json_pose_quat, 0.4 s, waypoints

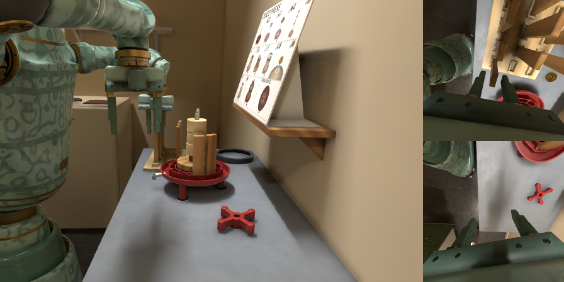R 394 -227 230, 4 -12 -99, 95 30 0, 76. L 403 173 137, -1 0 -100, 100 -6 -1, 35. Base. Camera 485 -851 362, 10 96 -24, 99 -10 4
{"right": {"position": [0.394, -0.227, 0.230], "rotation": [0.050, 0.591, 0.804, -0.037], "gripper": 0.076}, "left": {"position": [0.403, 0.173, 0.137], "rotation": [0.002, -0.728, -0.685, 0.004], "gripper": 0.035}, "base": [0.000, 0.000, 0.000]}

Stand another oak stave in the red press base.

{"left": {"position": [0.403, 0.172, 0.137], "rotation": [0.001, -0.728, -0.685, 0.002], "gripper": 0.000}}
